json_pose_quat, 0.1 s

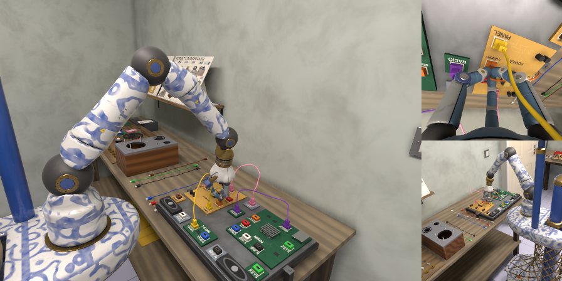R 527 -34 95, 8 18 -98, 19 96 19, 2, tips 0 -9 147, 7 4 146, -8 5 147. Base. Camera 17 -637 588, 57 75 -33, 80 -60 2
{"arm": {"position": [0.527, -0.034, 0.095], "rotation": [0.030, 0.100, 0.990, 0.092], "gripper": 0.002, "thumb": [0.000, -0.009, 0.147], "index": [0.007, 0.004, 0.146], "middle": [-0.008, 0.005, 0.147]}, "base": [0.000, 0.000, 0.000]}

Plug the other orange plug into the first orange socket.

{"arm": {"position": [0.529, -0.027, 0.094], "rotation": [0.016, 0.082, 0.996, 0.033], "gripper": 0.000, "thumb": [0.000, -0.008, 0.147], "index": [0.005, 0.004, 0.145], "middle": [0.001, -0.001, 0.142]}}
